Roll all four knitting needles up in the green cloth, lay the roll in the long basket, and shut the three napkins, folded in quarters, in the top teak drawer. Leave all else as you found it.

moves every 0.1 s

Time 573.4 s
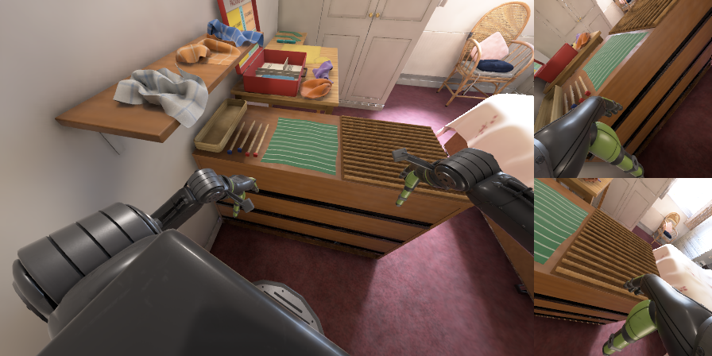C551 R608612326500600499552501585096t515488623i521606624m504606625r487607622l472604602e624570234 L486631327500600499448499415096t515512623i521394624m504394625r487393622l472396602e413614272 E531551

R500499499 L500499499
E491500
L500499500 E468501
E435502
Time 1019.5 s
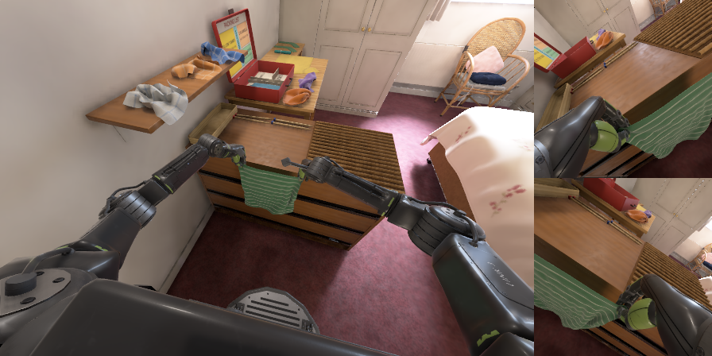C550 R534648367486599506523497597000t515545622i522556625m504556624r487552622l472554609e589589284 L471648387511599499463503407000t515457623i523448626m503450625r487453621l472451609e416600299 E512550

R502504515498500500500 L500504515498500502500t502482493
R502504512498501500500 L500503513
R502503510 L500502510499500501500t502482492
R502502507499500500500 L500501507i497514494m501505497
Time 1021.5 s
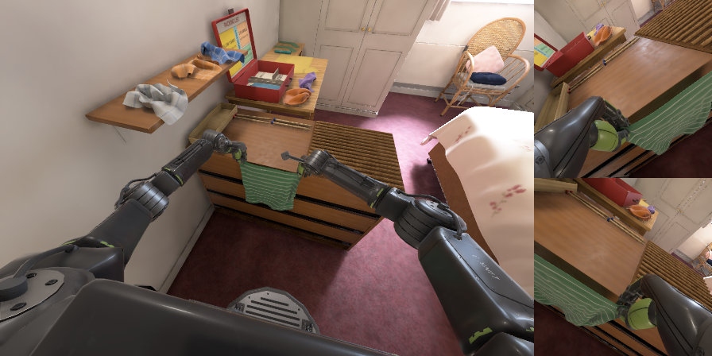C550 R537646375486599503524500597000t515545622i522556625m504556624r487552622l472554609e584585289 L473646396510599496462500407000t516456623i524448626m504449625r487453621l472451609e425593307 E512550

hold
hold
hold
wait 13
R498499500 L497499501
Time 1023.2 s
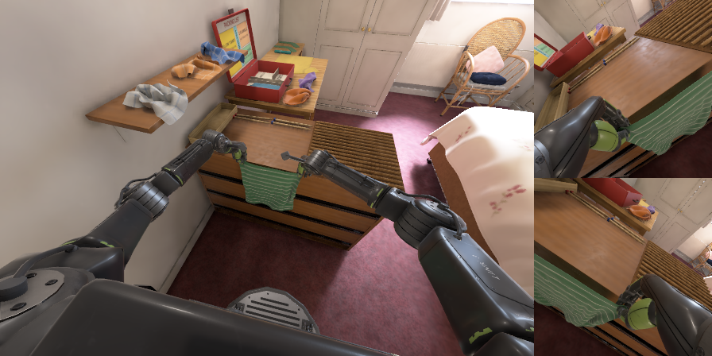C550 R537646375486599503524500597000t515545622i522556625m504556624r487552622l472554609e585585289 L473646396510599496462500407000t516456623i524448626m504449625r487453621l472451609e425593307 E512550

R495500502 L493499503
R491500504 L490500505
R490500505 L488500505
R490500505 L488499505
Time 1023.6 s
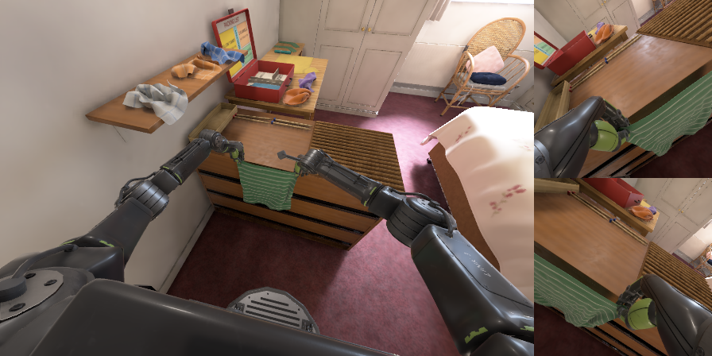C550 R533646377486599503524500597000t515545622i522556625m504556624r487552622l472554609e580585291 L470647398510599496462500407000t516456623i524448626m504449625r487453621l472451609e425592308 E512550

R491499504 L488498505
R493499504 L490499504
R495499503 L492499503
R498499501
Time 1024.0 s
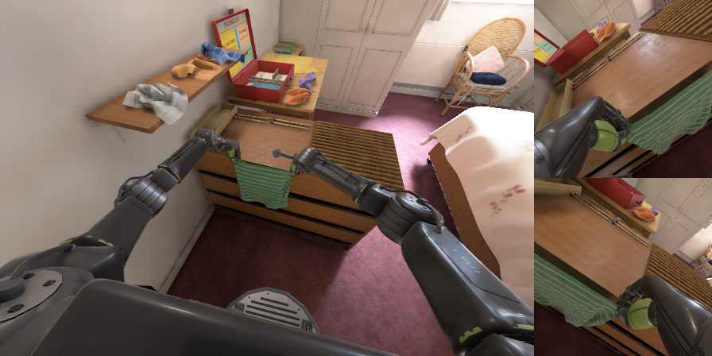C550 R529647379486599503524501597000t516545622i522556625m504556624r487552622l472554609e576585292 L466647400510599496462500407000t516456623i524448626m504449625r487453621l472451609e426591309 E512550

hold
hold
hold
B502500500
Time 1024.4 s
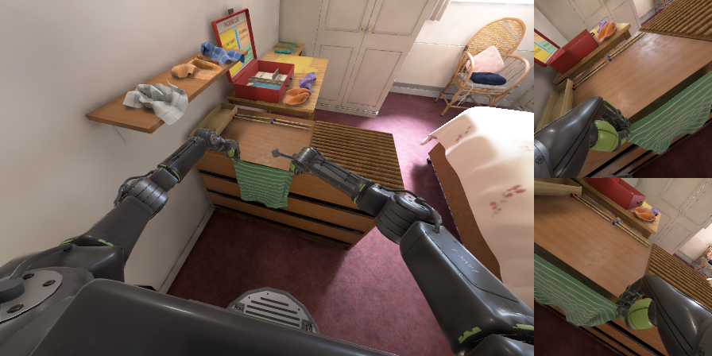C550 R529647379486599503524500597000t516545622i522556625m504556624r487552622l472554609e575585292 L465647400510599496462500407000t516456623i524448626m504449625r487453621l472451609e426591309 E512550

B507499500
B515498500
B523498500
R502501501 B532497500
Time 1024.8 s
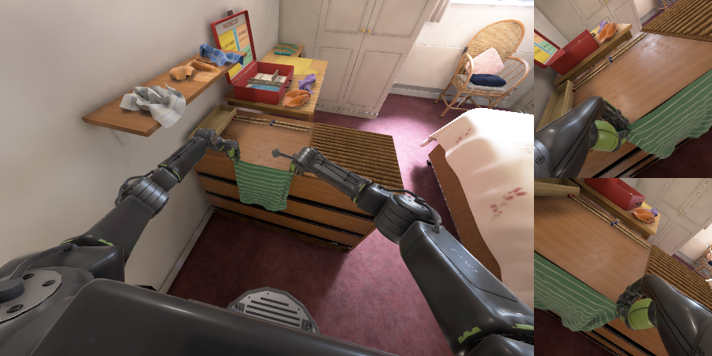C549 R526646383486599503524500597000t516545622i522556625m504556624r487552622l472554609e572584297 L462646404510599496462500407000t516456623i524448626m504449625r487453621l472451609e423590314 E512550

B539496500
L500499501 B544495500
B549495500
R502498498 B553495501
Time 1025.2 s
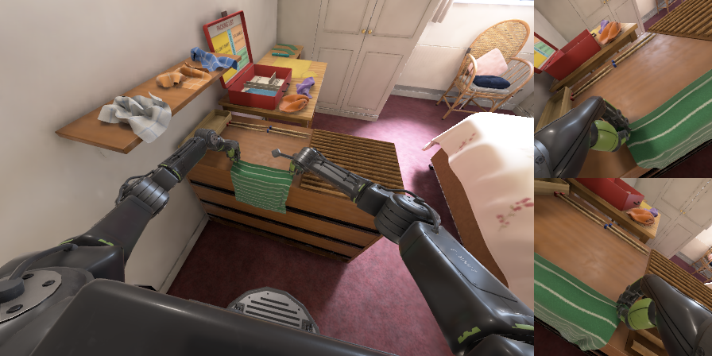C550 R531651382486599503526500597000t516545622i522556625m504556624r487552622l472554609e575588294 L467651404510599496461500408000t516456623i524448626m504449625r487453621l472451609e427595314 E512550

B555494501
B556494500
B556494500
B555494500
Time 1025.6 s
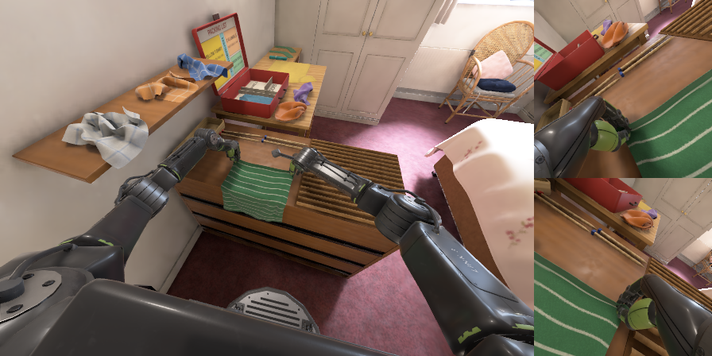C550 R527648379486599503525500597000t516545622i522556625m504556624r487552622l472554609e573585294 L464648400510599496462500408000t516456623i524448626m504449625r487453621l472451609e424592312 E512550

B552494500
B548495500
B543496500
B536497500
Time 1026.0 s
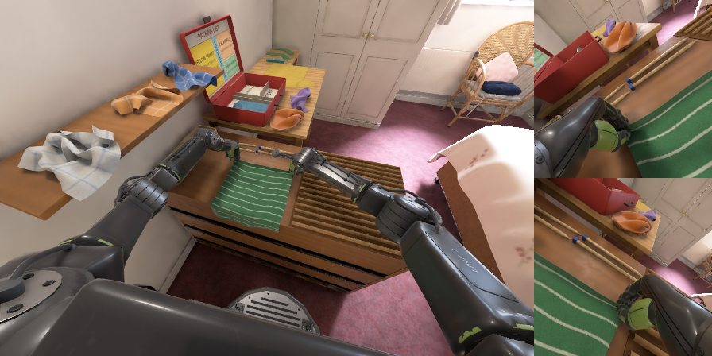C551 R529652381486599503523501597000t516545622i522556625m504556624r487552622l472554609e576589294 L465652401510599496463500407000t516456623i524448626m504449625r487453621l472451609e426596308 E512550

B529497500
B521497500
B513498500
hold
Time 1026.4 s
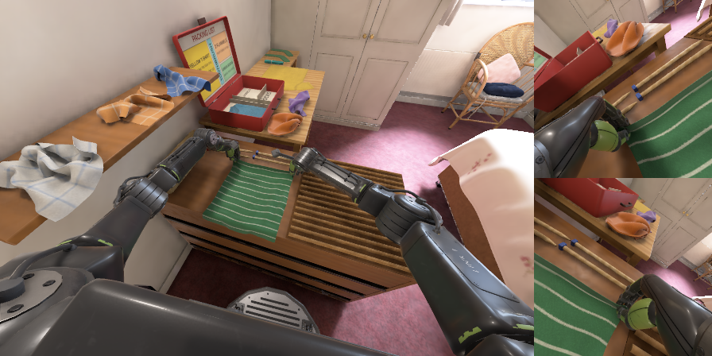C551 R527648379486599503524501597000t516545622i522556625m504556624r487552622l472554609e573586292 L463649400510599496462500408000t516456623i524448626m504449625r487453621l472451609e423592309 E512550

L499498498
hold
hold
hold
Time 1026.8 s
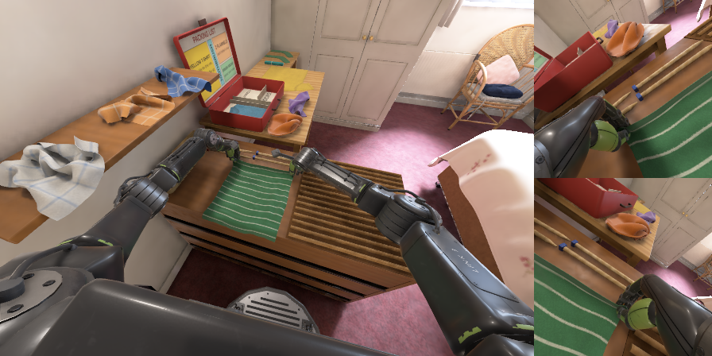C550 R527648380486599503524500597000t516545622i522556625m504556624r487552622l472554609e573586293 L463648401510599496462500408000t516456623i524448626m504449625r487453621l472451609e423593310 E512550

hold
hold
hold
hold
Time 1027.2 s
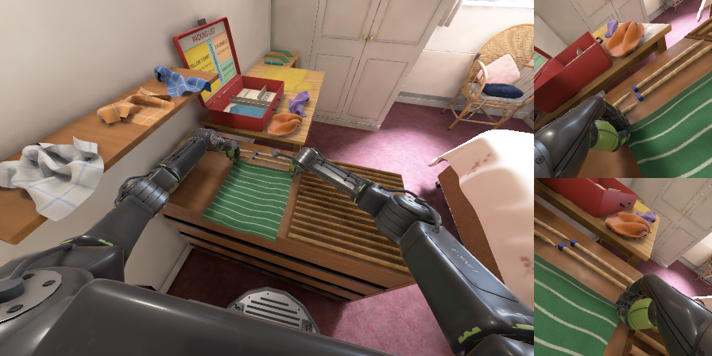C550 R527648380486599503524500597000t516545622i522556625m504556624r487552622l472554609e573586292 L463649401510599496462500408000t516456623i524448626m504449625r487453621l472451609e423592310 E512550

hold
R501499499 L501498499
hold
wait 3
R501501500 L500501500
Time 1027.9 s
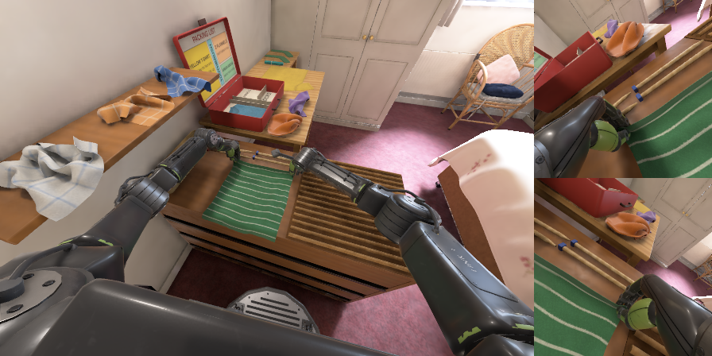C550 R527648380486599503525500597000t516545622i522556625m504556624r487552622l472554609e572586292 L463649401510599496462500408000t516456623i524448626m504449625r487453621l472451609e423592310 E512550

R502503501 L500503501
R502505501 L501505502
R503505501 L501505502
R503504502 L501504503
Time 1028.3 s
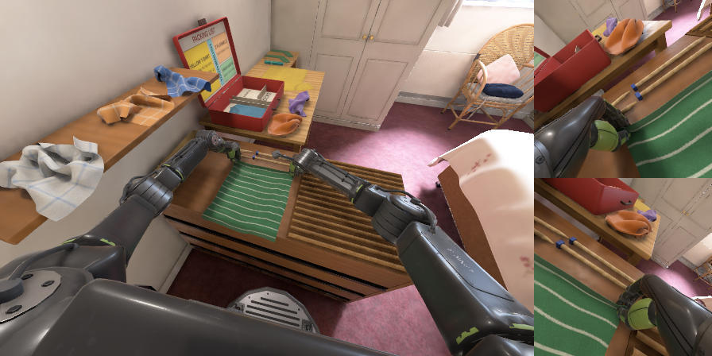C550 R527651381486599503524500597000t516545622i522556625m504556624r487552622l472554609e571586292 L464652402510599496462500408000t516456623i524448626m504449625r487453621l472451609e426593310 E512550

R502503502 L501502503t502483493i496514495
R502501501t501506498i499493498m500499500r500501500l500501500 L501500502t501488495i496510496m500503498r500498500l500498500
R503499501t500497501i499499500m500501501r500505500l500505500 L501499501t500500499i497501498m500497499r500492501l499494500
R503498501t500491502i499502500m500502501r500507500l500506500 L501498501t500507501i499495499m500493500r500489501l500491500
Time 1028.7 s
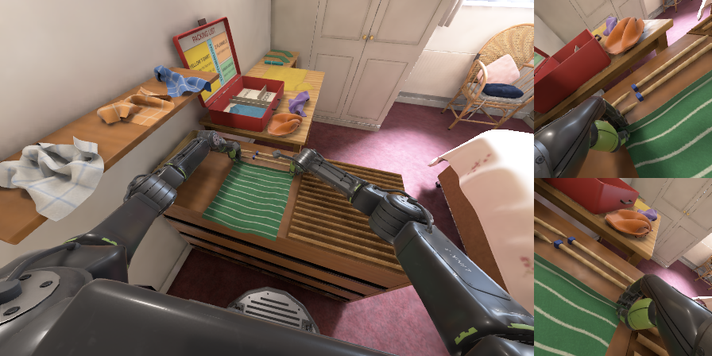C550 R528651382486599503524501597000t516544623i521556626m504556624r487553622l472556609e569586293 L464652403510599496462500408000t514457623i521446626m504448625r487450621l472448609e428592312 E512550

R502498501t499488502i500504500m500504501r500507500l500507500 L501497501t501509501i500494499m500493500r500492500
R500497501i500505500r500505500 L502496501t500510502i500493500m500493501r500494500l501493500
R500497501t500494500i500505500m500504500r500504500l500505500 L502496501t500507501i500494500m500494501r500494500l500493500
R501497501m500503500r500503500 Li500497500l500495500
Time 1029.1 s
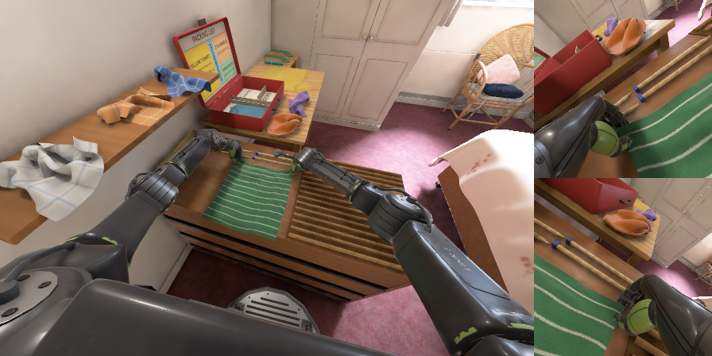C550 R528651383486599503525501597015t515532624i521562625m504561625r487562622l472564609e569586293 L464651404510599496462500408015t515468625i521438625m504438625r487438622l472437609e429591312 E512550

R501497501501500499500i500502500m500503500 L502496500i500498500m500498500l500496500
R501495501502500499500t500499500r500501500 L502494501501500500500
R501493501503500499500t500499500i500501500r500502500l500501500 L501491501503500500500t500501500m500499500r500499500
R502490502505500499500r500501500 L500488500504499500500
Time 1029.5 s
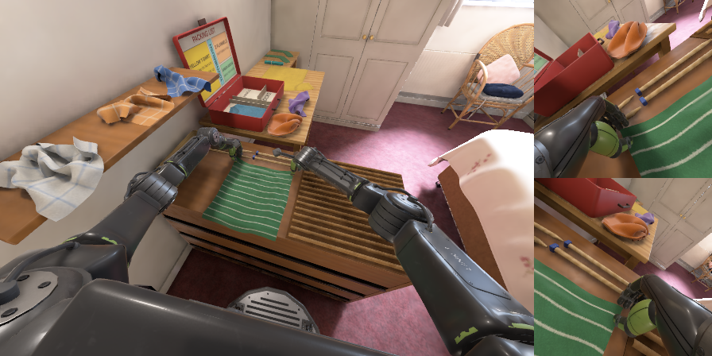C550 R529649384488599506525497597018t515531624i521563625m504563625r487564622l472566609e569586293 L464649405510600499462503408017t515469625i521437625m504437625r487437622l472434609e429591312 E512550

R501488502507500498500t500498500i500501500m500501500r500501500l500502500 L500487500505499499500t500502500i500499500m500499500r500498500l500499500
R501487500508500498500r500501500 L499488501506499500500
R501487499507500499500t500498500i500502500m500502500r500502500l501502500 L499490501506499500500i500499500m500499500l500499500
R501488495505500500500 L497493503506498500500i500499500
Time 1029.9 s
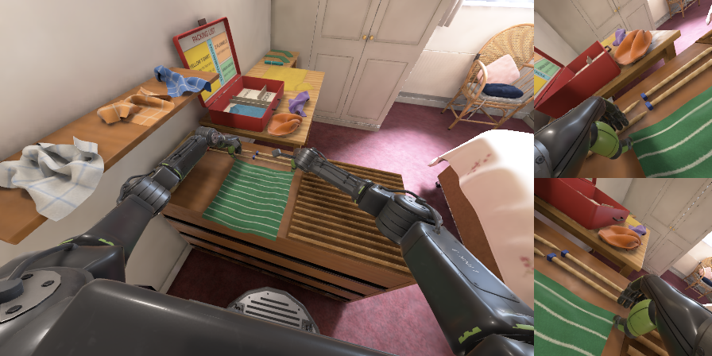C550 R529644385490598517524486596021t515529624i521565625m504565625r487565622l473568609e573586292 L464645407510599507464510407020t515471625i521436625m504436625r487435622l472433609e424592310 E512550

R502488491505500500500t500498500i500502500m500502500r500502500l500502500 L496496506506498500500t500501500i500499500m500499500r500499500l500499500
R502488485505499500500e519500494 L494497509506498500500
R503488481504498500500t500498500i500502500m500503500r500502500l500502500 L492498511506498501500i500499500m500499500l500499500
R503488479504498501500t500498500i500502500m500502500r500502500 L490497512506497501500
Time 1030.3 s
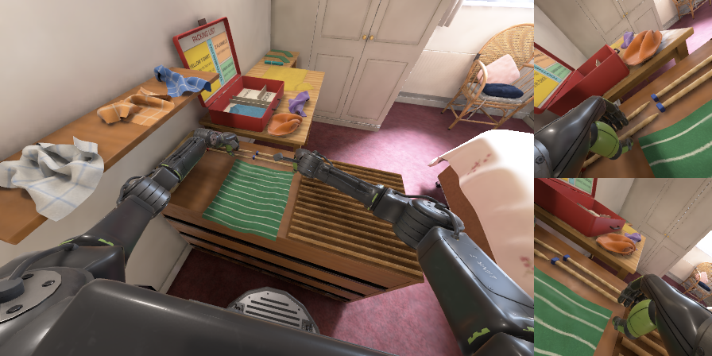C550 R530639379490597524523479595026t515527624i521567625m504568625r487568622l472570609e581586289 L460644412509598516467518407022t515472625i521435625m504435626r487434622l472432609e424592310 E512550

R503490479503498501500t500497500i500503500m500502500r500503500l500502500 L490497512506497501500t500501500i500499500m500499500r500499500l500499500
R502491482502498501500l500502500 L491498510505498501500
R502493487502499501500m500501500 L494498507504499501500
R502496492501499500500 L497498503502499500500
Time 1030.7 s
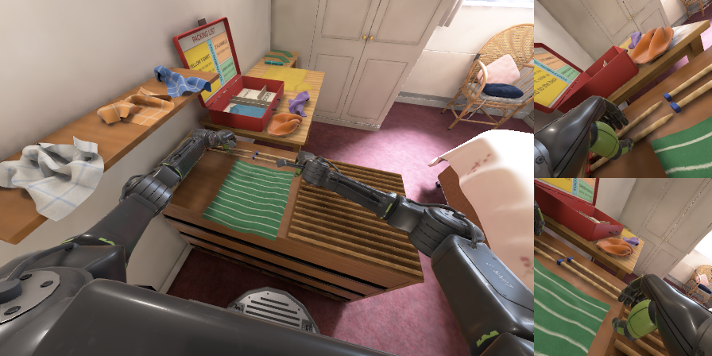C550 R530635373488595527521476595030t515524624i521569625m504569625r487570622l472572609e588587285 L457644417508597523469524408023t515472625i521434625m504434626r487433622l472432609e426592311 E512550

R501498497
hold
hold
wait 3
L501498497
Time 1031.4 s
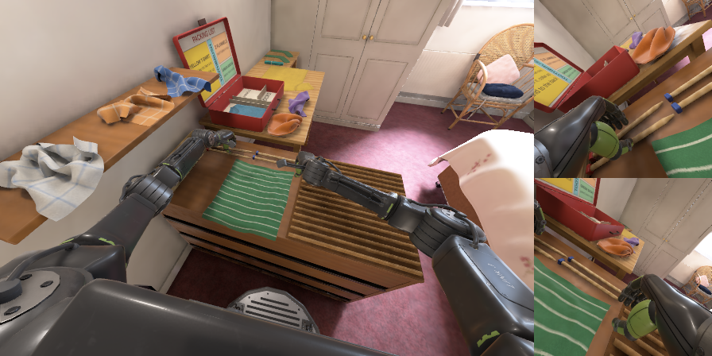C550 R530635373488596527521476595030t515524624i521569625m504569625r487570622l472572609e589587285 L457644417508597523469524408023t515472625i521434625m504434626r487433622l472432609e426592311 E512550

hold
hold
L500498498
hold
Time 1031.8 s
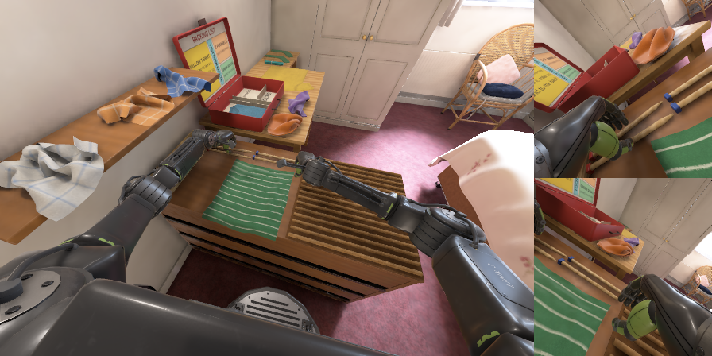C550 R530635373488596527521476595030t515524624i521569625m504569625r487570622l472572609e589587285 L457644416508597523469524408023t515472625i521434625m504434626r487433622l472432609e425592311 E512550

hold
L501497499
Re501501502 Le499502501
R501498499e501503503 Le497506501
Re502506502 Le496508501
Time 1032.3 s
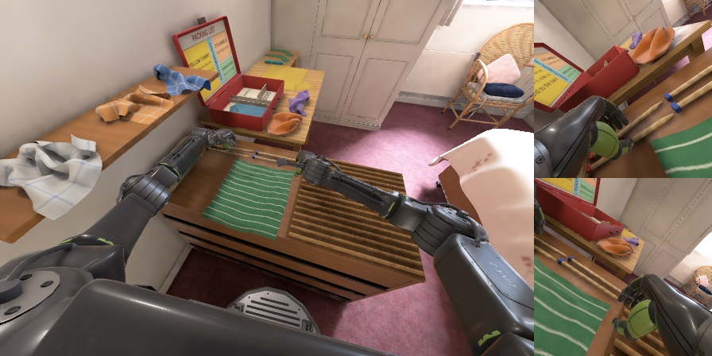C550 R531634373488596527521476595030t515524624i521569625m504569625r487570622l472572609e589587285 L457643416508597523470524408023t515472625i521434625m504434626r487433622l472432609e424592311 E512550

Re502506503 Le497509501
R500498499e502508503 Le496511501
Re502509503 Le496512501
Re502510503 L501497499e496513502
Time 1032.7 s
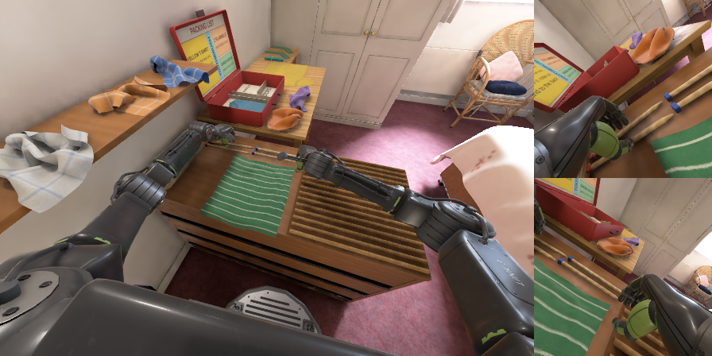C550 R529623377488596527520476595030t515524624i521569625m504569625r487570622l472572609e589579290 L455631420508597523470524408023t515472625i521434625m504434626r487433622l472432609e420586315 E512550

Re502510503 Le496514502
Re502511503 Le496514502
Re502511503 Le496514502
Re501511503 L501498498e497514502
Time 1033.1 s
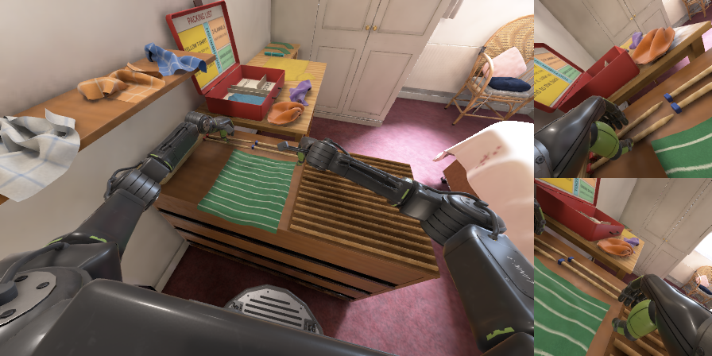C550 R533622376488596527520476595030t515524624i521569625m504569625r487570622l472572609e594583291 L459630419508597523470524408023t515472625i521434625m504434626r487433622l472432609e422591315 E512550

Re501510503 Le498513502
Re501510503 Le498512503
Re501510503 Le498513503
Re500510503 Le499513503
